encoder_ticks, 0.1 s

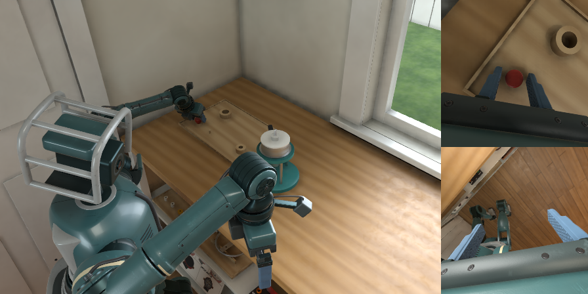R joints -6 142 33 82 -38 111 -159, 353 -326 391, 0 0 -100, 0 -100 0, 110. L joints 126 105 -121 96 59 -73 -133, 370 671 31, 33 41 -85, 78 -62 0, 44. Torso joints 256. Base. Camera 231 -828 1079, 11 77 -63, 98 -20 -7
1982,3658,2422,2981,1617,3310,238,110,3485,3239,668,3142,2722,1222,540,44,256,0,0,2048

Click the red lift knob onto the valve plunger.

1982,3659,2422,2978,1617,3312,237,110,3483,3240,660,3140,2720,1232,542,44,255,0,0,2048
